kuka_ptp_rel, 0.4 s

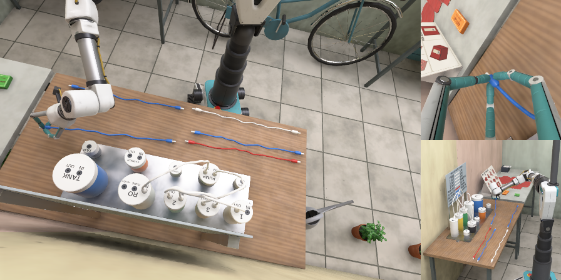R joints 25 82 -51 90 39 -82 -58, 384 -821 87, -13 -69 -72, 13 70 -70, 8, tips 0 -8 197, 11 4 198, -10 4 198. Torso joints 369. Base. Camera 808 -358 909, -36 17 -92, 13 98 13

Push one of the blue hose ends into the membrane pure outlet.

PTP_REL {A1 9.85, A2 -3.38, A3 7.83, A4 -1.03, A5 14.10, A6 -11.10, A7 -5.20}
GRIP(4.1)
SET_thumb({thumb_x 0.0, thumb_y -0.9, thumb_z 0.1})
SET_index({index_x -1.1, index_y 0.9, index_z 0.1})
SET_middle({middle_x 1.0, middle_y -0.6, middle_z 0.0})
